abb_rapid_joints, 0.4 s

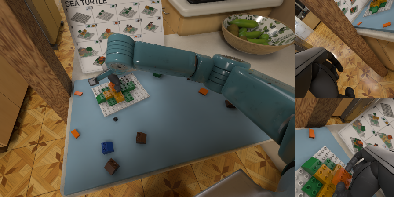R joints 80 24 -68 101 37 -88 60, 592 -67 70, -3 -2 -100, 99 11 -3, 16, tips 18 25 107, 18 67 108, 7 45 63. L joints 92 102 -77 129 91 -52 2, 428 383 136, 0 0 -100, -91 42 0, 26, tips 16 -18 106, 16 -75 107, 6 -44 74. Torso joints 171. Base. Head -24 52. Camera 199 -30 470, 56 -25 -79, -41 -91 0
T_ROB_R: MoveAbsJ [79.6,23.6,-68.0,100.9,37.0,-87.9,59.6], vmax, fine, tool0;
T_ROB_R: g_MoveTo 15.8;
T_ROB_R: Set_thumb [17.8,25.0,106.7];
T_ROB_R: Set_index [17.8,67.0,107.6];
T_ROB_R: Set_middle [6.7,44.6,62.9];
T_ROB_L: MoveAbsJ [92.4,102.3,-77.3,128.9,90.8,-51.7,2.5], vmax, fine, tool0;
T_ROB_L: g_MoveTo 26.5;
T_ROB_L: Set_thumb [16.2,-17.9,106.4];
T_ROB_L: Set_index [16.3,-75.0,107.2];
T_ROB_L: Set_middle [6.3,-43.7,73.9];
Set_torso [170.9];
Set_base [0.0,0.0,0.0];
Set_head [-24.0,52.1];

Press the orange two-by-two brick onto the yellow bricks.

T_ROB_R: MoveAbsJ [78.8,23.5,-68.5,100.6,35.6,-87.1,60.0], vmax, fine, tool0;
T_ROB_R: g_MoveTo 0.7;
T_ROB_R: Set_thumb [17.9,32.7,103.3];
T_ROB_R: Set_index [19.3,57.0,103.5];
T_ROB_R: Set_middle [6.7,44.1,63.6];
T_ROB_L: MoveAbsJ [92.4,102.3,-77.3,128.9,90.9,-51.6,2.4], vmax, fine, tool0;
T_ROB_L: g_MoveTo 27.0;
T_ROB_L: Set_thumb [15.4,-18.0,106.8];
T_ROB_L: Set_index [16.0,-75.0,107.2];
T_ROB_L: Set_middle [6.3,-43.8,73.5];
Set_base [0.2,0.0,0.0];
